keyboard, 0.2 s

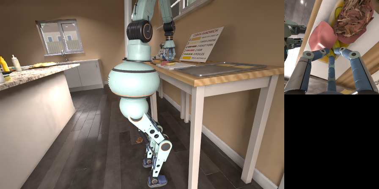R 229 87 1131, 0 100 1, 98 0 19, 16, tips 0 -16 147, 14 8 147, -14 8 146. Base. Camera 1028, -3 32 95, 100 9 0

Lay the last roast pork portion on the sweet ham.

> a2 r11 z21 thumb 0 -11 0 index 9 6 0 middle -10 5 0
